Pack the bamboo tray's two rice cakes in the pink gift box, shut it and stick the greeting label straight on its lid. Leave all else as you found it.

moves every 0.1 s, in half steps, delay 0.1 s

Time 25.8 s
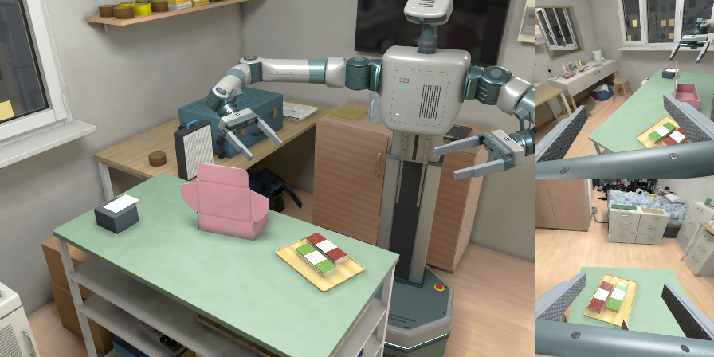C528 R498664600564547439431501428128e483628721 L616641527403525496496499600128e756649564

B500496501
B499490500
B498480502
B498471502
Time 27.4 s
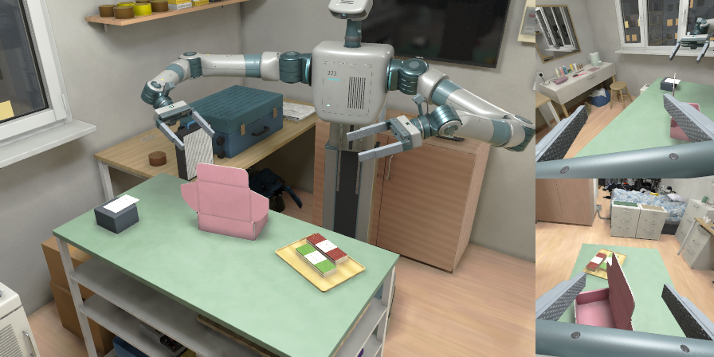C528 R433664625567547442434501425128e409628747 L554641558404525492491499600128e689649602

B497443504
B497449504
B497456503
B498463502
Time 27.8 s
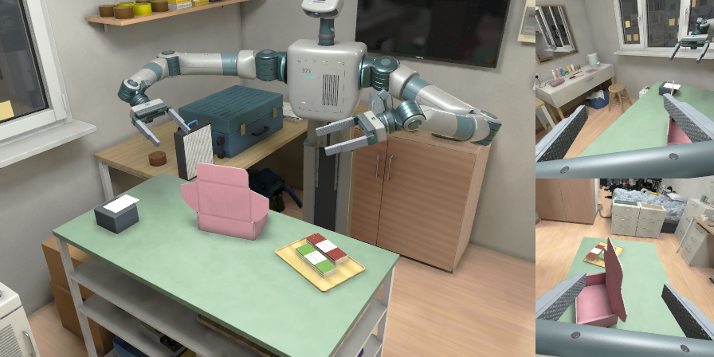C528 R412664633567547443435501424128e388628754 L534641567404525491490499599128e670649612

B498471502
B499479502
B499488501
hold
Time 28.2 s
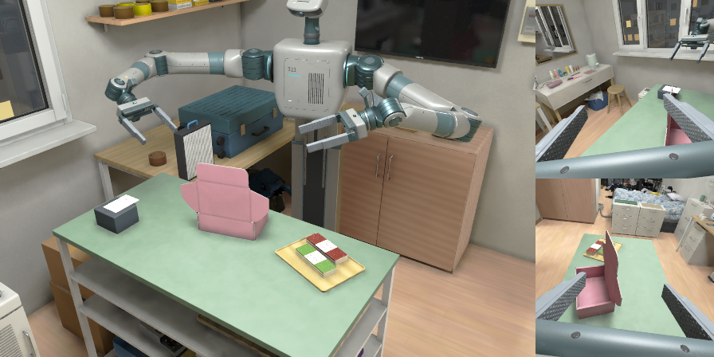C528 R402664637568547443435501424128e379628757 L525641571404525490489499599128e661650617

hold
hold
hold
hold
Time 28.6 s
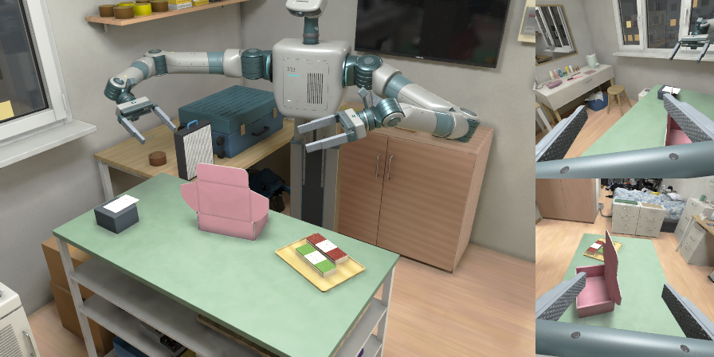C528 R403664636567547443435500424128e379628757 L525641571404525490489499599128e661649616

R504514502500498500460 L502542501495514491460
R509530500501496503460 L510588498492530483460
R514542498501496503460 L515624496490542478460
R513546495501496503460 L516632494488548477473
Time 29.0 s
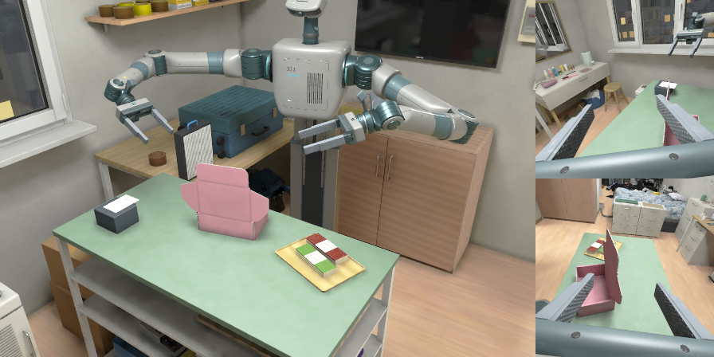C528 R402667637568548444436500423078e379629756 L525649571405531499499502600088e657654615

R512546497501496503460 L516634494486548476500
R513546501501496503486 L517632497486548476500
R513546501501496503500 L517634497487548475500
R513546501501496503500 L518632495487546475500
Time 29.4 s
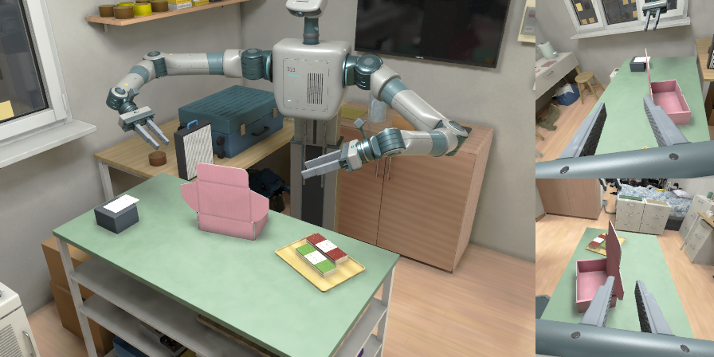C528 R404675636569549446438500421035e379630754 L528672569413544522527508596063e646661611

R512546499503496503500 L518634493485546474500
R512546499503496503500 L521634492485546474500
R513546499501496503500 L521634492485546474500
R513546499501496503500 L522632490485546474500
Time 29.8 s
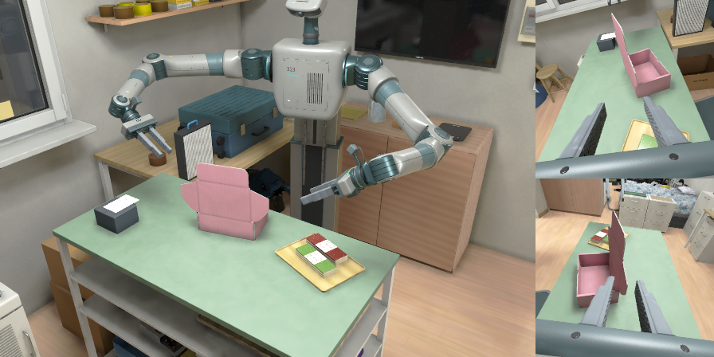C528 R406683635569551448440500420035e379632752 L531695568428557540554509584063e632663605

R513548499501496503500 L522632490486548472500
R512546497501496503500 L523632488486548472500
R512548499501496503500 L523632488485546474500
R512544499503496503500 L524624486486544476500
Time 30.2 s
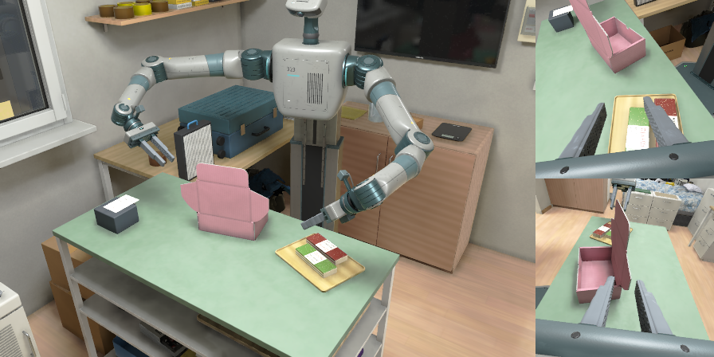C528 R408692635570552450442500418035e378634749 L534718566451570552576505565063e612664601

R511530500 L519588491490532483500
R508514501502498501500
hold
L505502502
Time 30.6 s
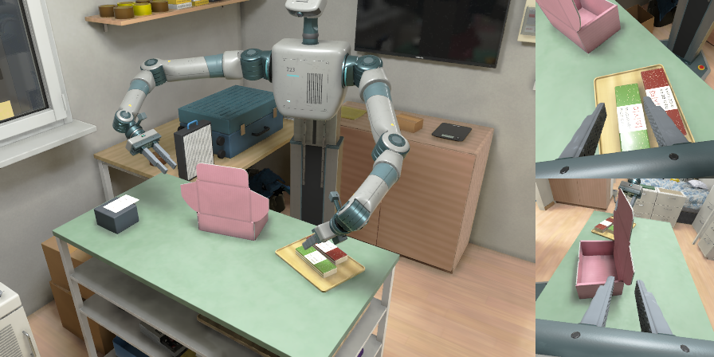C528 R409697634570553452443500418035e378635747 L536732564466576556586500551063e600664600

hold
hold
hold
hold
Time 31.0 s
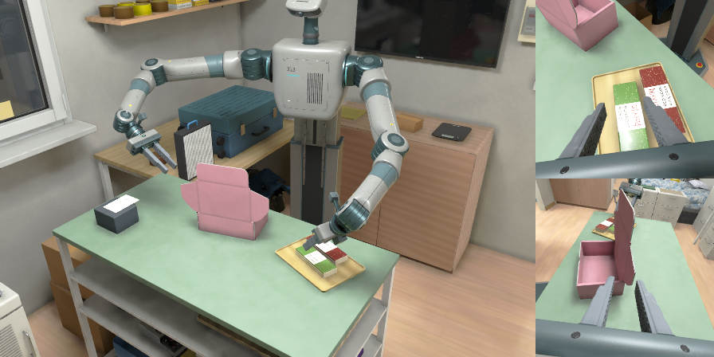C528 R409697635570553452444500417035e378635747 L536732564467576556586500551063e600664600

L505496504
hold
hold
L503498503
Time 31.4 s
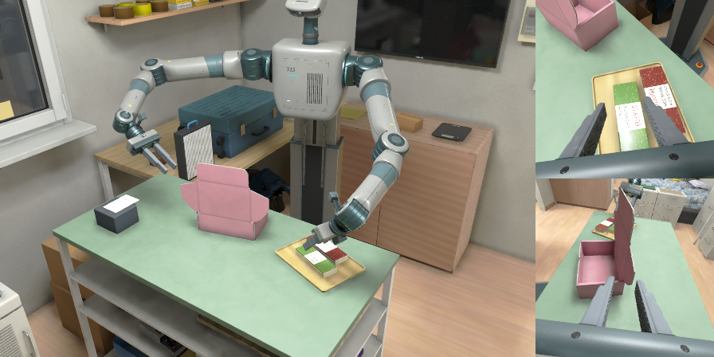C528 R409697635570553452444500417035e378635747 L537732564467576555586500551063e601664600

hold
hold
L498516510498498499500
L495534517
L492550523
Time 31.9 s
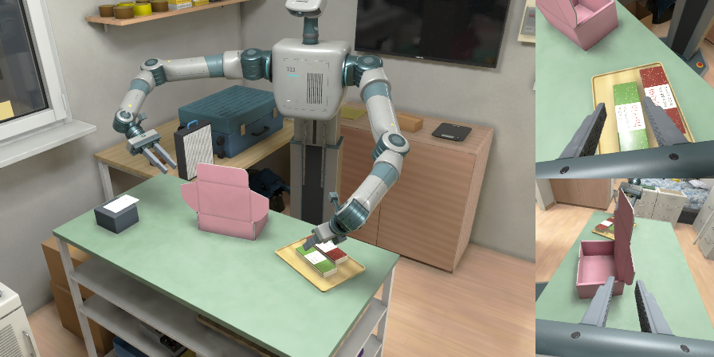C528 R409697635570553452444500417035e378635747 L536734565467577555586500552063e601665600

L490550522500496500500
L493536516
hold
L500504504
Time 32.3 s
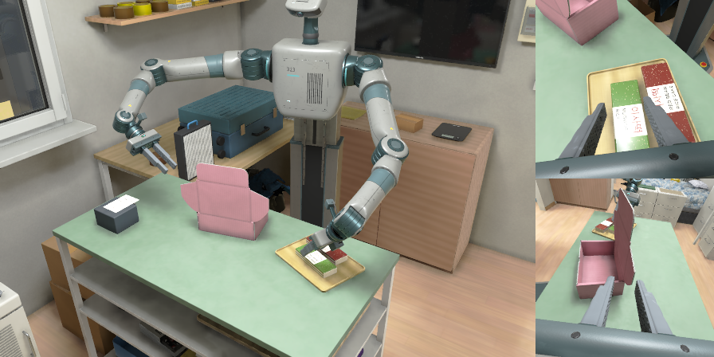C528 R409697635570553452444500417035e378635747 L534741568466577554585500553063e601669602

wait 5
L504496502
hold
hold
L504500502
L504506502
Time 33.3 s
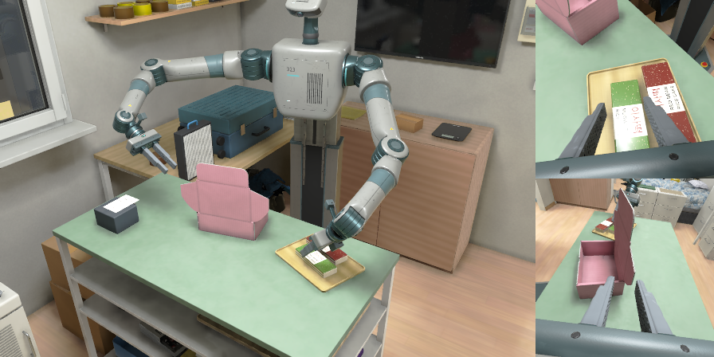C528 R409697635570553452444500417035e378635747 L534741568466577554585500553063e601669602

L504510502
L503512503
L503512503
L503514503
